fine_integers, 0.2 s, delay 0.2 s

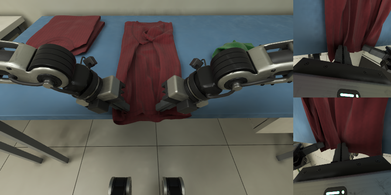R 340 -43 822, 15 54 -82, 10 -84 -54, 2. L 339 68 821, 16 -47 -87, -9 -88 46, 3. Base. Head 0 52. Camera 115 0 1156, 62 0 -79, 0 -100 0
33968,-4273,82166,-25566,-649,-2314,216,33895,6751,82125,26396,-697,2429,290,0,0,0,14,9061

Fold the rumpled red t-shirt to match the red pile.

33692,-4266,82243,-25584,-639,-2257,39,33569,6645,82188,26422,-693,2353,177,21,1,0,13,9062
